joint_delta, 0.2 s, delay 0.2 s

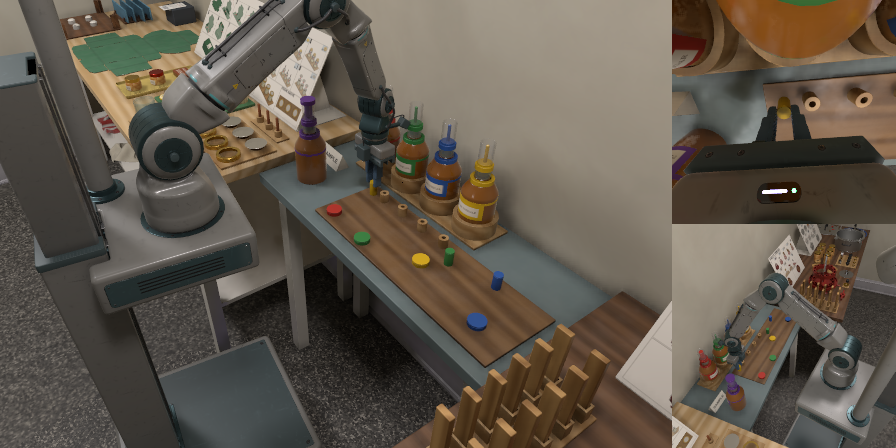R joints -1 51 15 102 -24 30 24, 564 112 53, 1 0 -100, 13 -99 0, 20. Torso joints 553. Base. Camera -25 -903 816, 34 72 -61, 90 -44 -2

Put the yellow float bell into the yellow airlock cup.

R508478509506507517493480 B500500500
